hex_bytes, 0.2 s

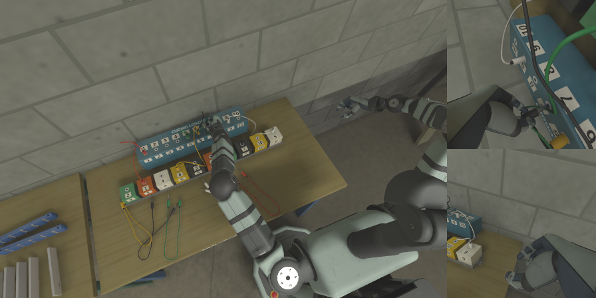R 444 840 594, -56 82 -14, -24 1 97, 15, tips 13 20 104, 12 59 106, 6 36 62, -8 34 55. L -135 952 629, -70 62 36, -47 -2 -88, 3, tips 14 -28 105, 13 -50 105, 5 -38 54, -8 -36 48. Base. Camera 1915, -6 89 46, 100 6 0

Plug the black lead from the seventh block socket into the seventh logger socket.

800800800800800800CFF800800800800800800800800800800800800800800800800800800FFF800800800800800800800800800800800800800800800
